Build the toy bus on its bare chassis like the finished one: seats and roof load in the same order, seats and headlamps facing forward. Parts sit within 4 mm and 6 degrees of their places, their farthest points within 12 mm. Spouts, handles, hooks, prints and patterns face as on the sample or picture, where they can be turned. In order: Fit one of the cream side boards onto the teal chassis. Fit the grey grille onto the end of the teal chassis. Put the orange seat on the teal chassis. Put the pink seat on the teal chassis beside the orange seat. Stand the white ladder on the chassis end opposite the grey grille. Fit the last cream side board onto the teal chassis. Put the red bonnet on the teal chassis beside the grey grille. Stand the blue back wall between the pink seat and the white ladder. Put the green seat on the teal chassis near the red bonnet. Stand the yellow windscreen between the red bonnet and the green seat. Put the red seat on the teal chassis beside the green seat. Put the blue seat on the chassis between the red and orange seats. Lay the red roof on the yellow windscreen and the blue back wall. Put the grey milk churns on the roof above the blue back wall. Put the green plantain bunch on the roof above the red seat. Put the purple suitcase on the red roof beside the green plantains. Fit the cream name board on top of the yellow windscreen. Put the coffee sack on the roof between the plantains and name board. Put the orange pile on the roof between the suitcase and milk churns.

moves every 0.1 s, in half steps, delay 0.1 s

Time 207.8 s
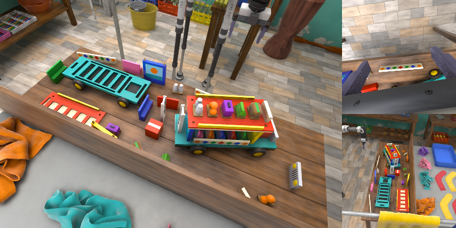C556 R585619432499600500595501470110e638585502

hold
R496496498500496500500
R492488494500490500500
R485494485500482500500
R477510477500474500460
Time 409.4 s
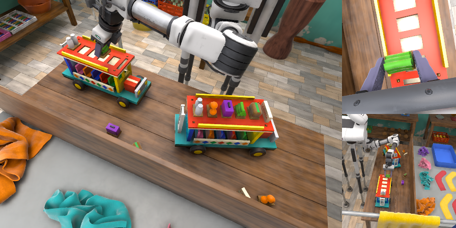C556 R439620403459590517538500592050e543575345

R477526533
R487522518
R496512508
hold
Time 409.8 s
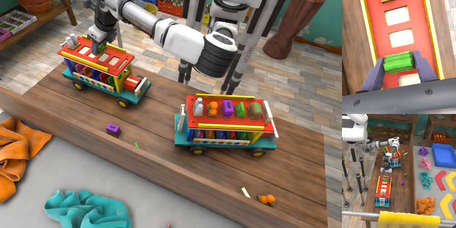C556 R435625410459590517539500592050e532578346

hold
R506506502
R510514504502502500500
R510518506
R506518506
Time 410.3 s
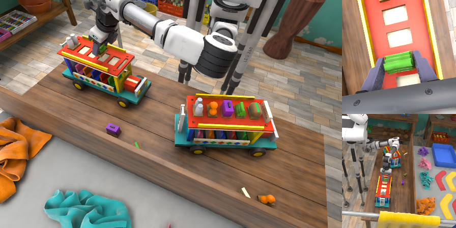C556 R436627410459590518540500592050e532579346

R502516506500500498500
R498510504
hold
hold
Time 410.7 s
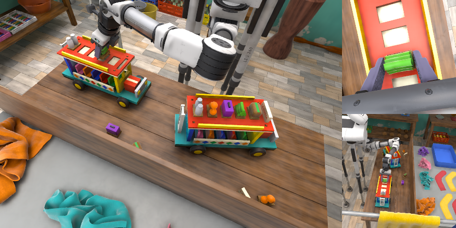C556 R436630412460590518540499592050e532580346

hold
R500504500
R500508500
R500510500
R500510500
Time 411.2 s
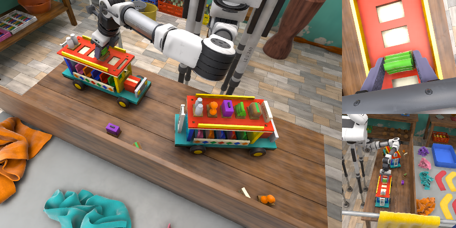C556 R436631411460590518540499592050e532580346

R500510500
R500508500
R500508500
R500510500
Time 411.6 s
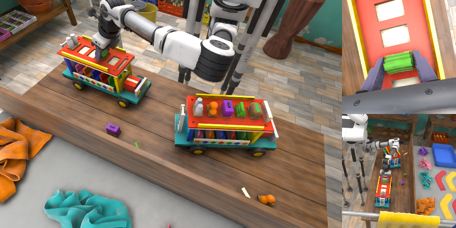C556 R436633411460590518540499592050e532581345

R500510500
R500508500
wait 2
R500504500500500500510
R500502500500500500508
R500500500
hold
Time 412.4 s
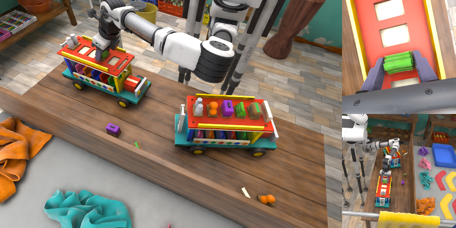C556 R436633411460590518540499592050e532582345

hold
hold
hold
hold
R500484498
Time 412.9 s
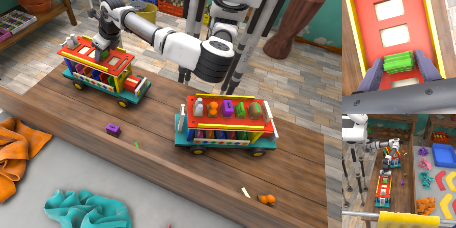C556 R436633411460590518540499592058e532582345

R502466496
R502446490498500498500
R505436482498500496500
R507446468498500494500
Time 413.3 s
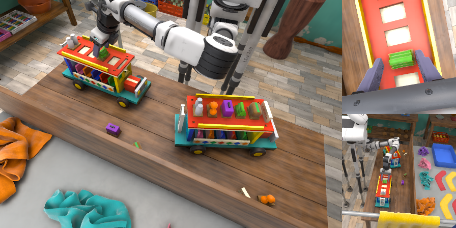C556 R436625410461590518540500592058e533579346

R510466452496500490486
R515494431495500486500
R519514413493498484500
R524528401493498482500
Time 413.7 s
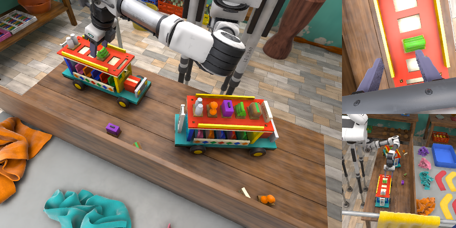C556 R439620398468593515540499592057e536576346

R524534397491498482500
R524544401491500482500
R524552407491500482500
R521564417493500484500
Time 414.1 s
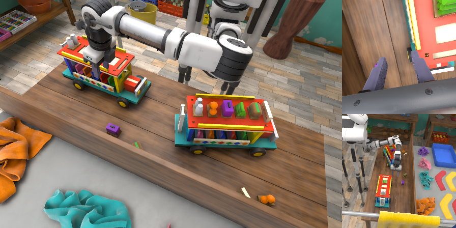C556 R444628377480598509539499592044e541578344

R517576425495498486500
R517584431495498486500
R517586435494500488500
R517582437494500488500
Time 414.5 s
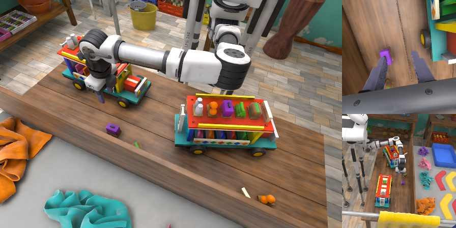C556 R448644362491599505538499592044e542584342

R514576441494500490500
R512566452494500490500
R509554464496500492500
R505538476
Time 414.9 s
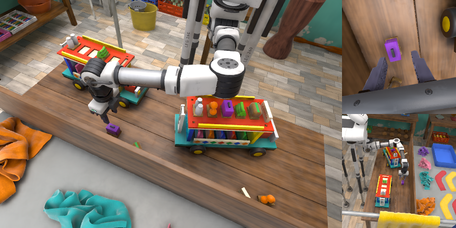C556 R450659350498600502538499592044e542591341

R503524484498500498500
hold
R500504498
hold
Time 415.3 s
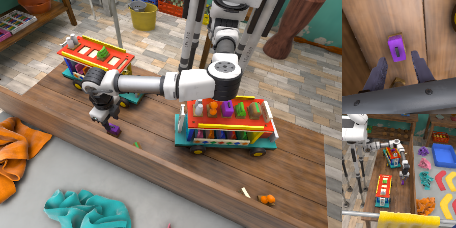C556 R451664347500600501538499592044e541593340

hold
R498512500
R494528498498498502500
R494544498
R498550500
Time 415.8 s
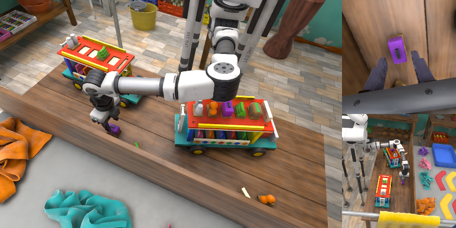C556 R450667347499600501538500593044e540595340

R500548500
R500538500
R500526500
R500516502
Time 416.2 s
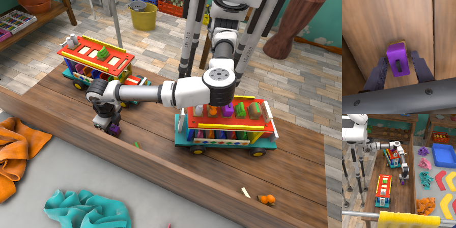C556 R450676347499600500538500593044e539599340

R500508500
hold
hold
R500500500500500500460
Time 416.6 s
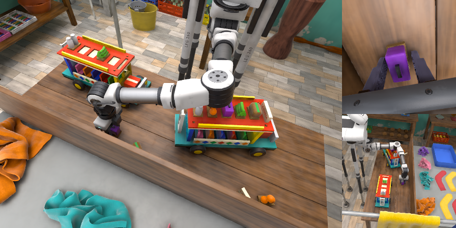C556 R450678347499600500537500593044e539601340

R500500500500500500460
R500500500500500500460
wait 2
R500500500500500500470
hold
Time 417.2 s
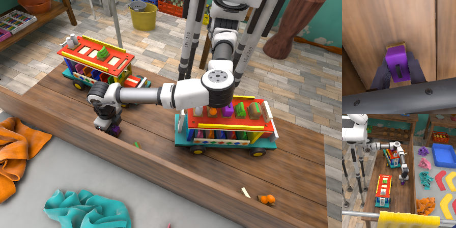C556 R450678347499600500537500593028e539601340

hold
R500482500500502500500
R500460504
R495434514500510500500
R491418526500518500500
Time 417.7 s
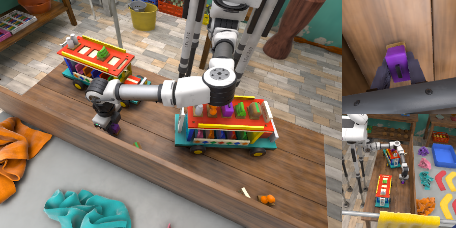C556 R450673348499600500539500592028e539599340

R484406541500528500500
R480404551500534500500
R478404557500538498500
R478404559502540498500
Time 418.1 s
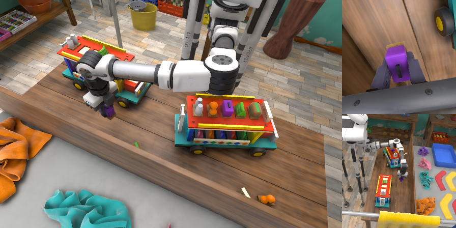C556 R447654357499600500558501582028e538589342

R478404559502540500500
R480404557500538500500
R480406557500538500500
R478410559500538500500
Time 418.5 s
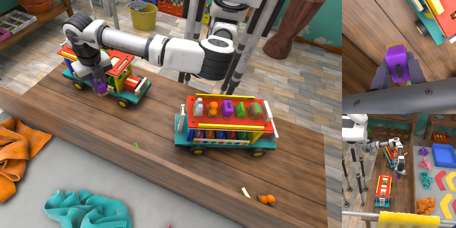C556 R442633369499600500579500562028e532580346

R478426559500540500500
R480442557500540500500
R478458557500538500500
R478468557500538500500
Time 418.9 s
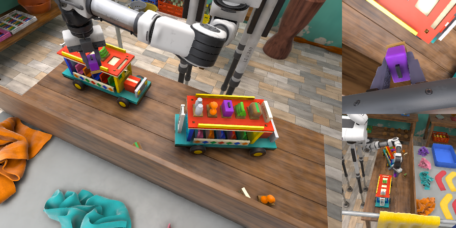C556 R438618381499600501593501537028e524574351

R478478559500538500500
R478482559500540500500
R478486559500540500500
R480490559500538500500
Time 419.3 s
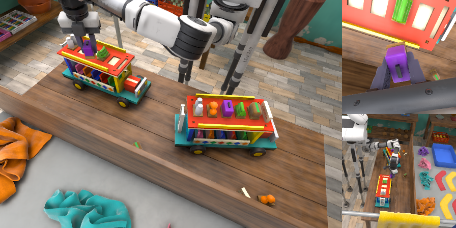C556 R433614394499600501600501509028e516573356

R480498559500538500500
R478506557500538500500
R478518555500538500500
R480528553500536500500
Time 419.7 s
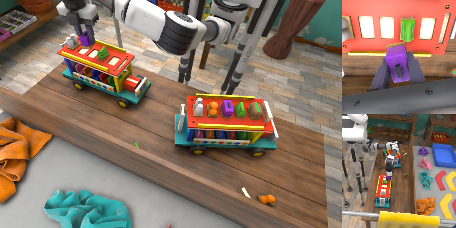C556 R429614406499600501598501481028e507574361

R484542543500528502500
R489548532500520502500
R493542518500512500500
R496530510500508500500
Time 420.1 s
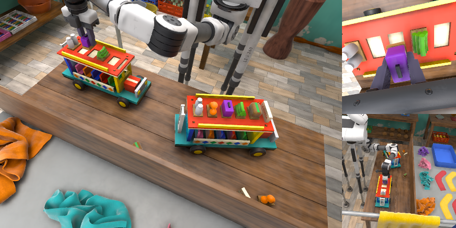C556 R426622414499600500593501463028e501578364

R498514504
R500504502
hold
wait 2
R502504500
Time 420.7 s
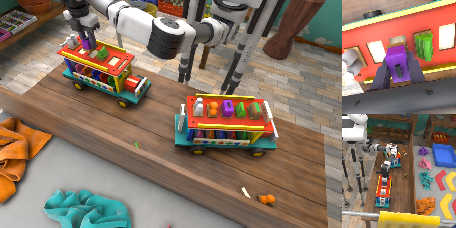C556 R425625415499600500592501460028e500580364

R502510500
R502512502
R500512502500500498500
R502512502
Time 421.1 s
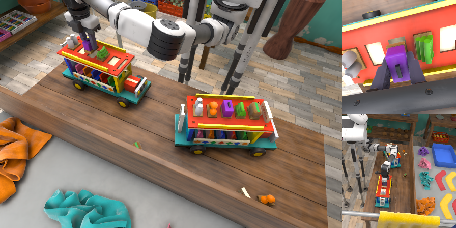C556 R426627415499600500592501460028e500581364

R502512502
R502510502
R502510502
R502510502
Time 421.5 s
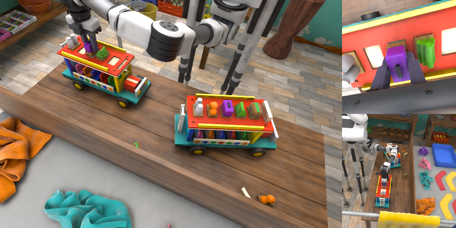C556 R426630416500600500592501460028e500582364

R500510500
R500508500
R500508500
R500510500
